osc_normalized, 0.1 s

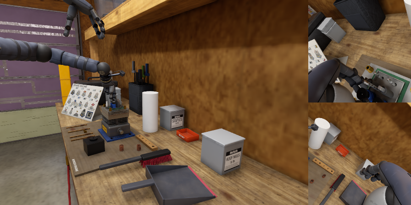R 436 72 573, 0 0 -100, 100 0 0, 96, tips 15 -12 123, 21 106 124, 4 106 125, -13 107 122, -28 104 102. L 648 432 241, 0 0 -100, -52 -85 0, 13, tips 15 -31 124, 24 -59 126, 7 -60 126, -10 -43 56, -22 -42 51. Base. Camera 290 -642 482, 52 82 -23, 85 -53 1

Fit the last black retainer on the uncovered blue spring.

[0.000, 0.000, 0.000, 0.000, 0.000, 0.000, -1.00, 0.000, 0.000, 0.000, 0.000, 0.000, 0.000, 0.000, 0.000, 0.000, 0.000, 0.000, 0.000, 0.000, 0.000, 0.000, 0.002, 0.002, -0.005, 0.000, 0.000, 0.000, 1.00, 0.000, 0.000, 0.000, 0.000, 0.000, 0.000, 0.000, 0.000, 0.000, 0.000, 0.000, 0.000, 0.000, 0.000, 0.000, 0.000, 0.000, 0.000]
